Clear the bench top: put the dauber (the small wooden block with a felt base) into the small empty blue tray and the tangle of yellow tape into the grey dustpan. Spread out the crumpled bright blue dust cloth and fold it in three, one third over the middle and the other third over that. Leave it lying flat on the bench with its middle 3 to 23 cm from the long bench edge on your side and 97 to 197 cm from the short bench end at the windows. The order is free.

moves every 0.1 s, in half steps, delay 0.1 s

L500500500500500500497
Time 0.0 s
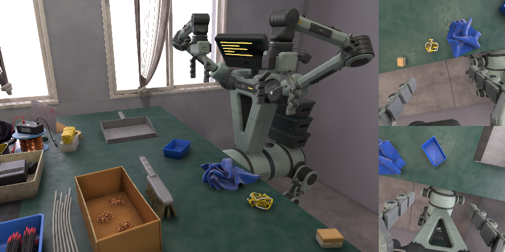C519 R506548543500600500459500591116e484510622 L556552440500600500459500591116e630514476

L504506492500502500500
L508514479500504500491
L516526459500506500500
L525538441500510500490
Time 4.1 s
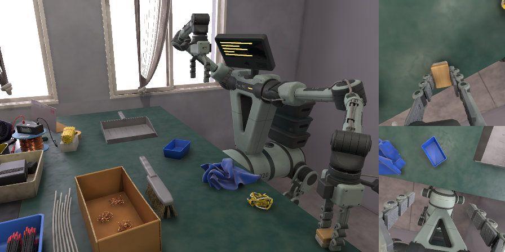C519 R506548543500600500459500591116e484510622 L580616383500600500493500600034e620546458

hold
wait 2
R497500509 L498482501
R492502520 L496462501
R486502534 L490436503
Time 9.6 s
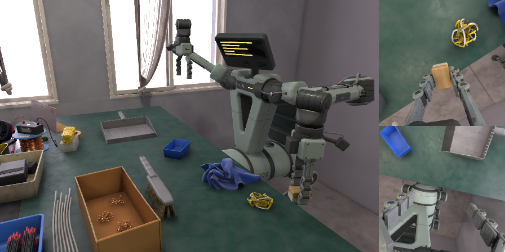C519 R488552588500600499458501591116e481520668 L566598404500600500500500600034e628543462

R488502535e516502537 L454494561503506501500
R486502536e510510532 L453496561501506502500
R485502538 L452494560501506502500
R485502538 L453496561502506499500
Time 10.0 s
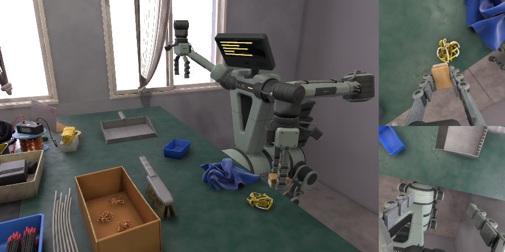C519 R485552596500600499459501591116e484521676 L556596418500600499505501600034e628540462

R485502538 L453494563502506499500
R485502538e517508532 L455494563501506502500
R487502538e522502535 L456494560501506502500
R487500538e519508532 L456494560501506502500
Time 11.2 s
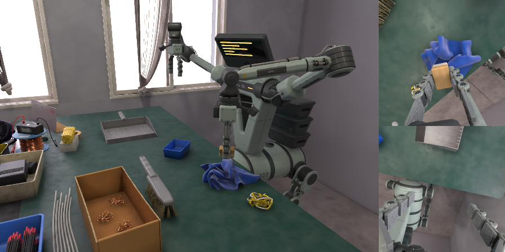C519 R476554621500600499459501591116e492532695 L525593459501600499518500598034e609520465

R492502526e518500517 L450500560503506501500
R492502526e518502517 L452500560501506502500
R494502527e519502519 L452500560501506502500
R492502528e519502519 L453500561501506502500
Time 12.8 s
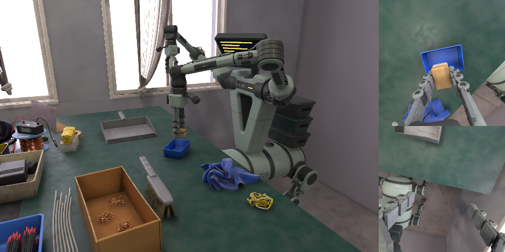C519 R470556643500600499459501591116e508534709 L483597513500600500534500594034e557521475

L494510508e489522493
hold
hold
R500500500 L500500500
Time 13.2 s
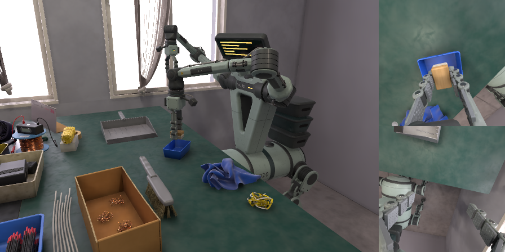C519 R469556644500600500459500591116e508534709 L482599514500600500534500594034e556523474

L500502500
L500508500
L500518500
L501530497
L501540497
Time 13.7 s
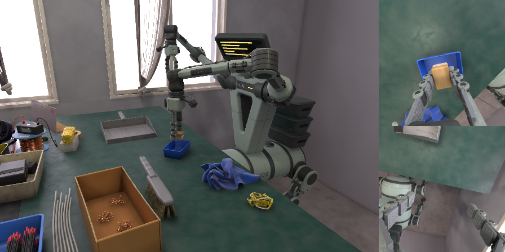C519 R469556644500600500459500591116e508534709 L482602514500600500534500594034e555525473

L499544498
L499542498
L502532499500502500500
L501522497
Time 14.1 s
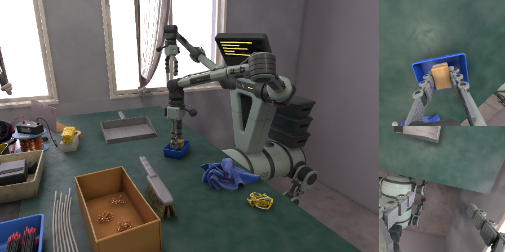C519 R469556644500600500459500591116e508534709 L482611514500600500534500594034e554528473

hold
hold
hold
L500502500
L500504500
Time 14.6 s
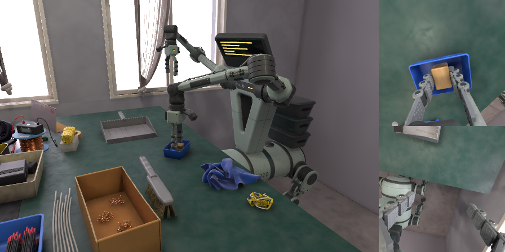C519 R469556644500600500459500591116e508534709 L482613513500600500535500594034e553528472

L500504500
L501504502
L501506502
L498506501
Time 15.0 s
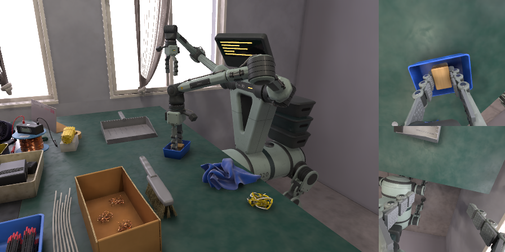C519 R469556644500600500459500591116e508534709 L482614513500600500535500594034e553528472

L498506501
L500504500
L500504500
L500504500e499510496
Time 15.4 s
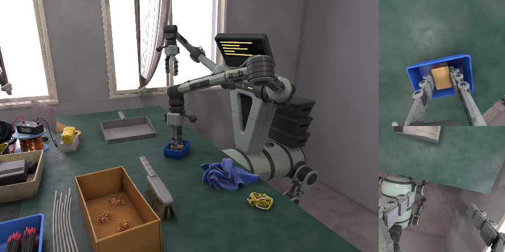C519 R469556644500600500459500591116e508534709 L482615514500600500535500594034e553529472

L500500500e500500500
Le500500500
hold
hold
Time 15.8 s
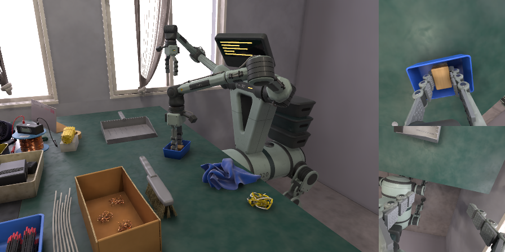C519 R469556644500600500459500591116e508534709 L482615514500600500535500594034e553530472

hold
hold
L500500500500500500515
hold
L499500498
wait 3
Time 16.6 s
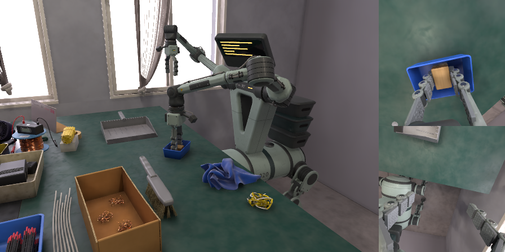C519 R469556644500600500459500591116e508534709 L482615513500600500535500594038e553530472

hold
hold
L500484500
L502462499
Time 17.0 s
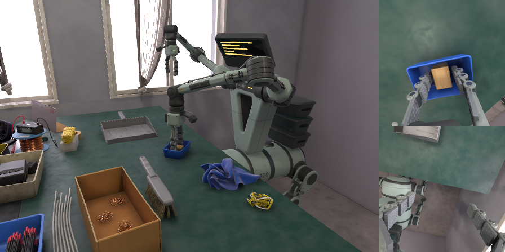C519 R469556644500600500459500591116e508534709 L482615513500600500535500594049e553530472

L501438497
L504424494500498500507
L517428482500494500500
L533442466501490502520e554488478
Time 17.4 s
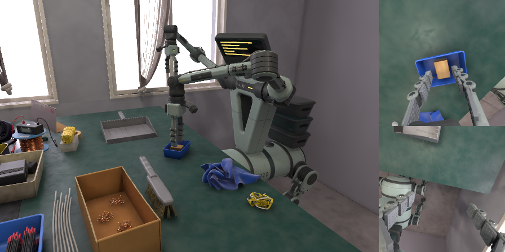C519 R469556644500600500459500591116e508534709 L483603513500600500534500594049e556525473

L551460450501486504500e573500466
L562474438501482504530e588508461
L566478432501482504500
L568478432501482504518
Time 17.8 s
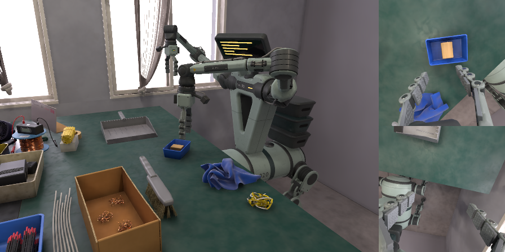C519 R469556644500600500459501591116e508534709 L495592501496600501523500597081e578525464

L568480432499482504500
L568486430499482504516
L570492429499484504500e592548479
L569498427499484504514e589558482
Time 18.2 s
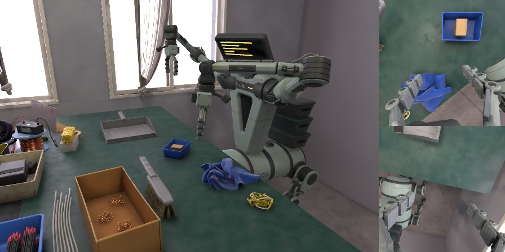C519 R469556644500600499459501591116e508534709 L508588487491600501511500599098e594529460

L564502431499484504500e582560488
L558502437499486504509
L547502449499490503500
L533502464500492500500
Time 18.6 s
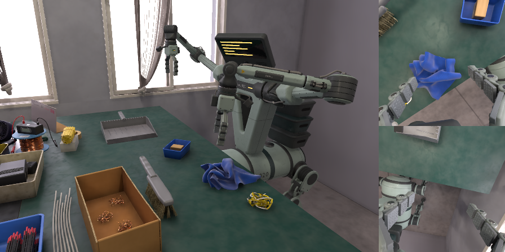C519 R469556644500600500459501591116e508534709 L522588472486599500499500600116e613543457

L517502482
hold
L499500498
hold
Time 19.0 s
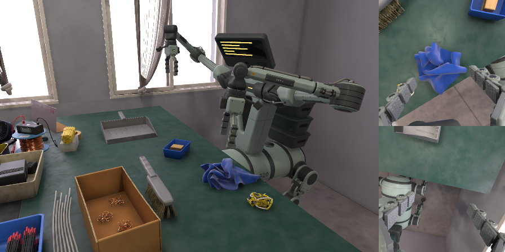C519 R469556644500600500459500591116e508534709 L527588468486599500496500600116e618547457

L501500497
L510502486499498503500
L520504470499494504500
L534508449499490504500
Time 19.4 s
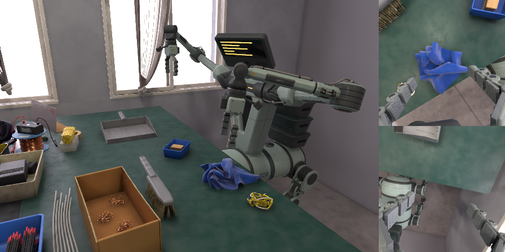C519 R469556644500600500458500591116e508534709 L528589466486599499495500600116e619548457

L546512433500488506500
L553512422498486507500
L556514419498486507500
L555512415498486507500
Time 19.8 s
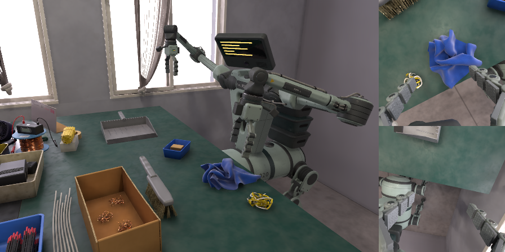C519 R469556644500600500459500591116e508534709 L537591452481598497486500599116e628561459

L551512416498486507500
L544518423497488505500e521536514
L539528431497492503500e521526514
L528530449
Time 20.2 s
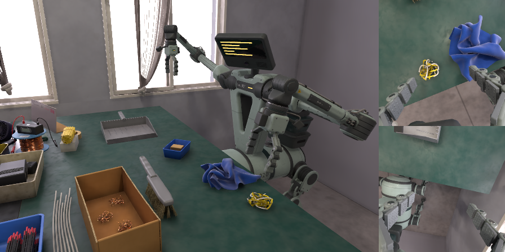C519 R469556644500600499459501591116e508534709 L549595433475597495476499597116e636574464

L518524465
L507512483
hold
L500500500
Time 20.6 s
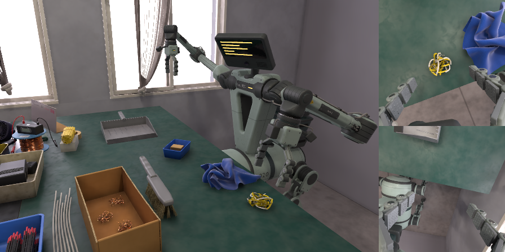C519 R469556644500600500459500591116e508534709 L553599426475597494476500597116e637576464

hold
L500502500
L497508499
L494518496500498500494
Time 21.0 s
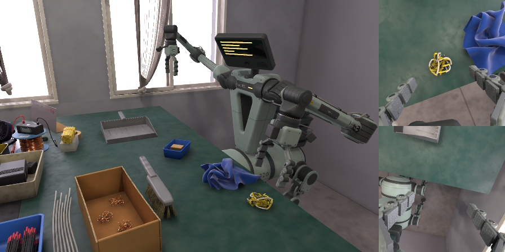C519 R469556644500600500459500591116e508534709 L553599426475597493475500597116e637576464

L492534494
L489548493500500500490
L489552493
L489548493500500500488
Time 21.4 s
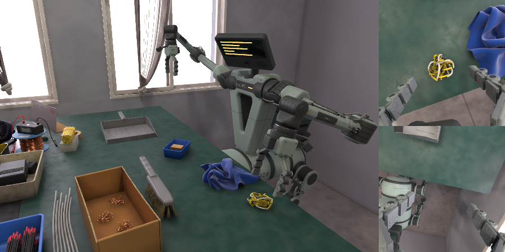C519 R469556644500600500459500591116e508534709 L550609425475597494475500597113e638577465

L490538495
L492526496
L497512499
hold
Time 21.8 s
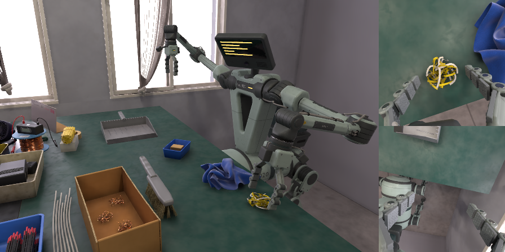C519 R469556644500600500459500591116e508534709 L549615424476597494475500597104e638577465

hold
L500500500498500501460
L500500500498500501460
L500500500500500500460
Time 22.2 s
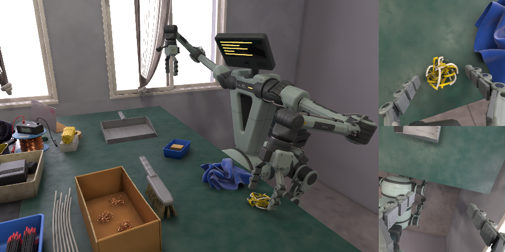C519 R469556644500600500459500591116e508534709 L549615424475597493475501597104e638577465

hold
hold
L500500500500500500460
L500500500500500500460
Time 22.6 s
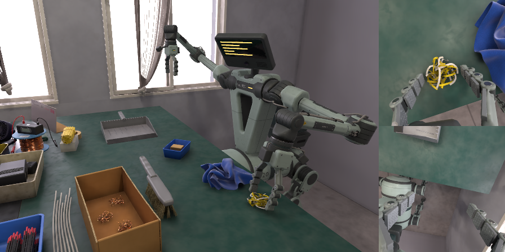C519 R469556644500600500459500591116e508534709 L549615424475597493475500597074e638577465

L500500500500500500460
L500500500500500500490
L500500500500500500490
L500500500500500500490
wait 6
Le498510501
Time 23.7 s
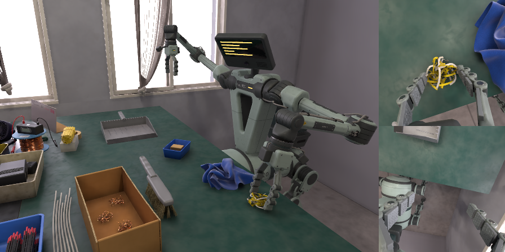C519 R469556644500600500459500591116e508534709 L549615424475597493475500597073e638577465

Le492524501
Le490530501
Le488532502
L500500500e488530502
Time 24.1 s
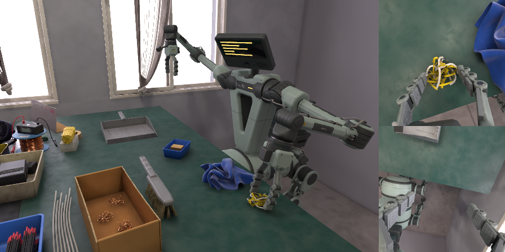C519 R469556644500600500459500591116e508534709 L549615424475597493475500597073e636583465

Le486532502
Le482536504
Le480540504
Le478540505
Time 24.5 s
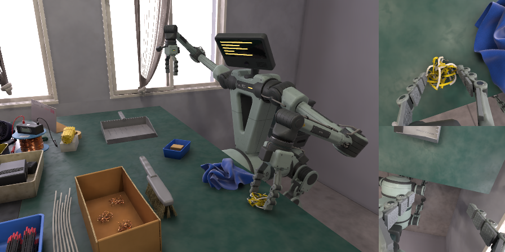C519 R469556644500600500459500591116e508534709 L549615424475597493475500597073e632591466

L496488501505500503500
L490470501508502506500
L480450502513502508500e491454480
L469436508520504510500e487434473
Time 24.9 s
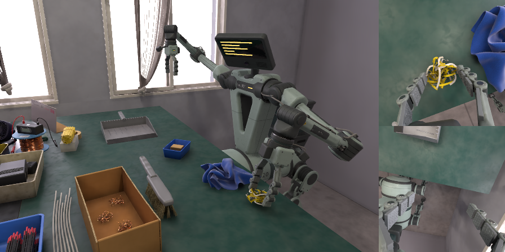C519 R469556644500600500459500591116e508534709 L546609424471596499476493597073e629589464

L456436520519506513500
L441448534515506514500
L434466542513506513500
L432478545509508514500e488460489
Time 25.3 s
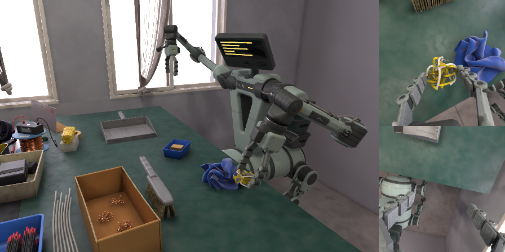C519 R469556644500600500459500591116e508534709 L536598429465593511481481596073e627578460

L435484546507506515500e485482492
L438488543506506513500e470506491
L441490540506506511500e457532491
L441492544505506509500
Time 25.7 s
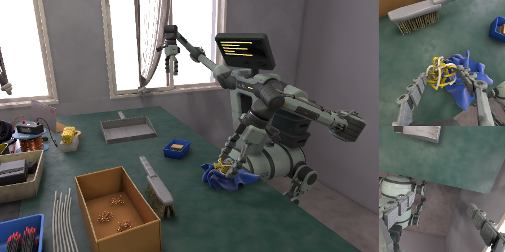C519 R469556644500600500458500591116e508534709 L523595439458589518487475596073e623572458

L442492561501506504500
L440494576497506503500
L438496581494506502500
L440498582496506499500
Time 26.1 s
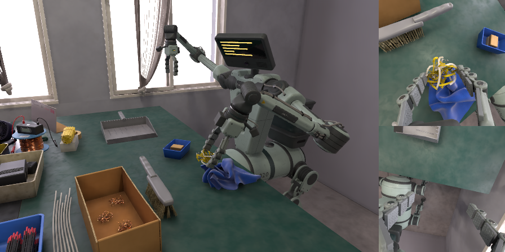C519 R469556644500600500459500591116e508534709 L510594453456588519492475596073e611581456

L445500583495506497500
L447500582493506498500
L445500583494506500500
L445500583494506500500
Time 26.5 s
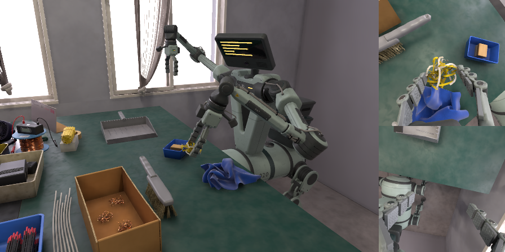C519 R469556644500600500459500591116e508534709 L496594474459590516497481598073e590588457

L447500582495506497500
L447498582495506497500e426490511
L449500584493506498500e430482512
L448500586494506500500e431478514
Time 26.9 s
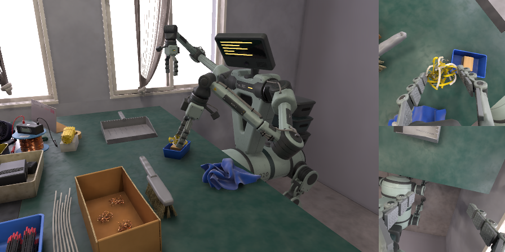C519 R469556644500600500459500591116e508534709 L484594492462592513500486599073e572587460

L446502587494506500500e426478519
L445500583496506499500e419484530
L445500585496506499500e416490540
L445500585495506497500e422476538
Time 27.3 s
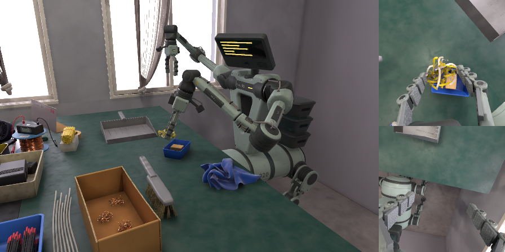C519 R469556644500600500459500591116e508534709 L473594509464593511504490599073e559583464

L443502585496506499500e428466538
L443502584496508499500
L444504581497508499500
L444506581497506499500
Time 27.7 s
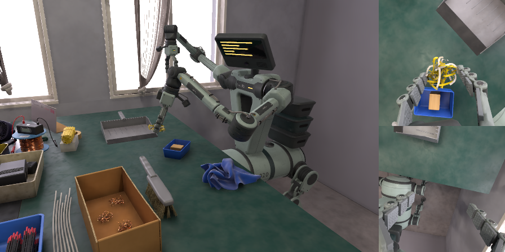C519 R469556644500600500459500591116e508534709 L459594530467594509510494599073e538577477

L444506581497506499500
L447504582498506501500
L447502582498506501500
L445502583497506499500
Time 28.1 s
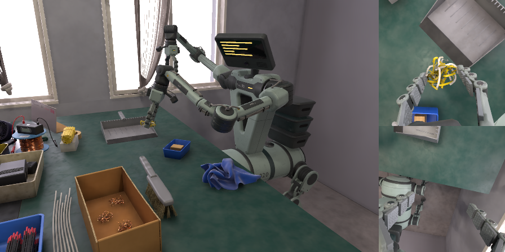C519 R469556644500600500459500591116e508534709 L449595546468595508514496599073e527575489

L445504585497506499500
L445506585497506499500
L443506585496508501500e461472588
L443512584498506501500e468472590
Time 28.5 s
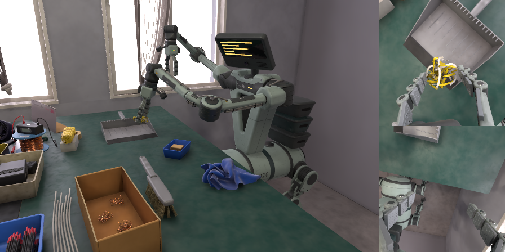C519 R469556644500600500459500591116e508534709 L436596565471596507518499598073e516570507

L449524569498504501500
L459536549
L471540528501502502500
L482532514
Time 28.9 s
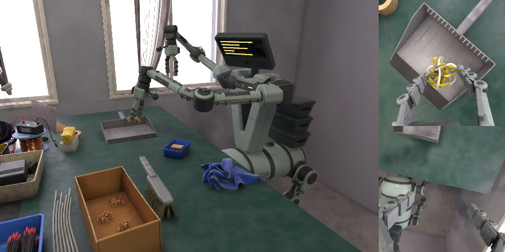C519 R469556644500600500459500591116e508534709 L426603579472596505521501598073e510567528

L491518505
hold
hold
hold
